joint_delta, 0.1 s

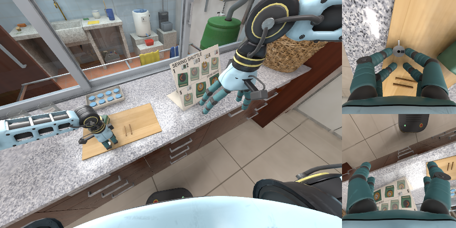R joints -13 130 37 125 -48 81 140, 351 -215 316, 0 0 -100, 0 100 0, 112, tips 19 -66 131, 19 66 131, -19 66 131, -19 -66 131. L joints 96 59 -122 111 -97 63 83, 420 262 26, -1 0 -100, 86 51 -1, 23, tips 18 19 131, 19 -20 131, -19 -12 131, -19 17 131. Torso joints 818. Base. Camera 127 -10 591, 60 -9 -79, -14 -99 0

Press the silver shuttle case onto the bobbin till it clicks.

L500500500500500500500502t500501500i500500500m500505500r500502500 B500500500
